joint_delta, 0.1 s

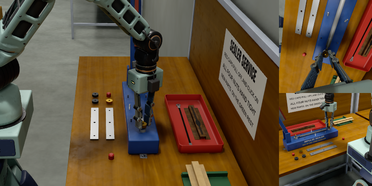R joints 25 31 41 114 -29 45 -89, 463 67 99, 0 0 -100, 84 54 0, 23. Torso joints 383. Base. Camera 324 -1057 806, 9 88 -47, 100 -9 4

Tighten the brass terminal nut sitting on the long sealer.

R443480426497556486747477
